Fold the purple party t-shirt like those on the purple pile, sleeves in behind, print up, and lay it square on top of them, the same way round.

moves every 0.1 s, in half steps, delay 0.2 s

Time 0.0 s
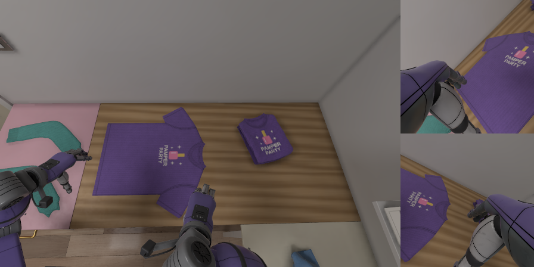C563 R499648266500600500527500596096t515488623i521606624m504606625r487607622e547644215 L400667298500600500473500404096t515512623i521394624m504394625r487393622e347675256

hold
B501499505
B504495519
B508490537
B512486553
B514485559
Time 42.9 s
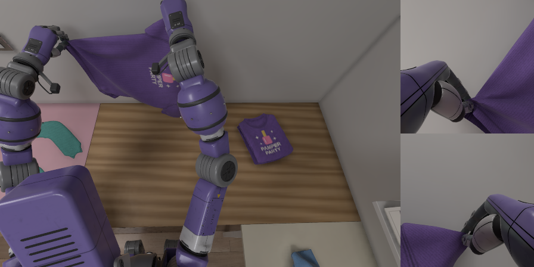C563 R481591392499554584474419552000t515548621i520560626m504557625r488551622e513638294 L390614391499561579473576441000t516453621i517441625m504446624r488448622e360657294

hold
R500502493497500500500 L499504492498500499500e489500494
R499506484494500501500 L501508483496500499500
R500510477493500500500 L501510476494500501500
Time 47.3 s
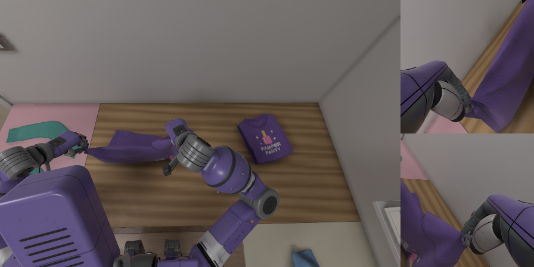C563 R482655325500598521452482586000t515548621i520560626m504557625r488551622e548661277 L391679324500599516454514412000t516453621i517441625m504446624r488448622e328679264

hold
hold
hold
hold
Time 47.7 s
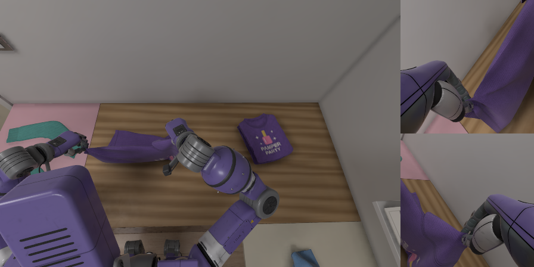C563 R482655325500598521452482586000t515548621i520560626m504557625r488551622e548661277 L391679324500599516454514412000t516453621i517441625m504446624r488448622e328679264

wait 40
L502500501 B499500500
R500500503 L502500504
R502498504 L501500506 B497501500
R501500508 L501500508 B496501500
R501500508 L501500508 B495501500
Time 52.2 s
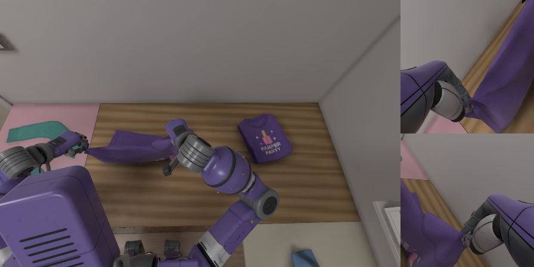C563 R482655325500598521452481586000t515548621i520560626m504557625r488551622e548661276 L391679324500599516454514412000t516453621i517441625m504446624r488448622e329680264

R503500512 L501500511 B494501500
R503500515 L503500515 B492502500
R502500517 L504500518 B491502500
R503498520 L503500520 B490502499
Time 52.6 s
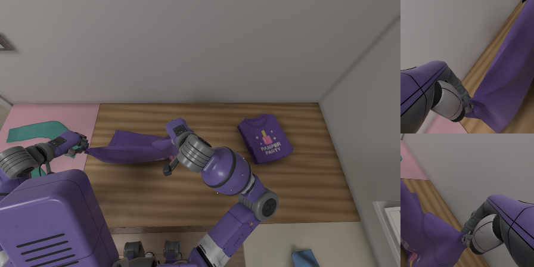C563 R482655325500598521452482586000t515548621i520560626m504557625r488551622e547662274 L391679325500599516454514412000t516453621i517441625m504446624r488448622e329680264

R505500524 L503500522 B489502499
R505500524 L505500524 B488503500
R505500524 L505498524 B488503500
R505500526 L503500525 B487503500
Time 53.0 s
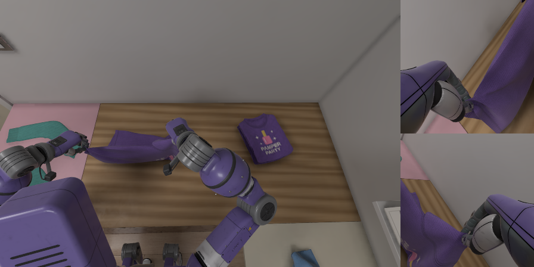C563 R482655325500598521452482586000t515548621i520560626m504557625r488551622e544662271 L391679325500599516454514412000t516453621i517441625m504446624r488448622e331680262

R505500529 L506500528 B486503500
R507500530 L507500530 B485504500
R505498529 L505498529 B484504499
R504500531 L504500531 B484504499
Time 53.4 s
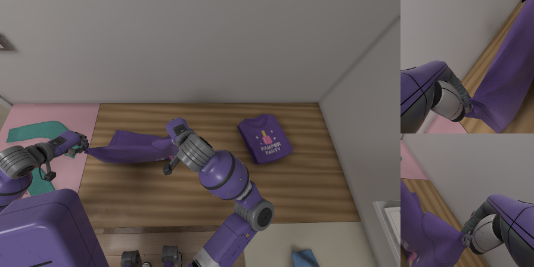C563 R482655326500598521452482586000t515548621i520560626m504557625r488551622e541662266 L391679325500599516454514412000t516453621i517441625m504446624r488448622e333680260

R506500532 L507500533 B484503500
R507500533 L507500530 B484503500
R507500533 L506500532500498500500 B484504499
R506500532 L506500532 B484504499
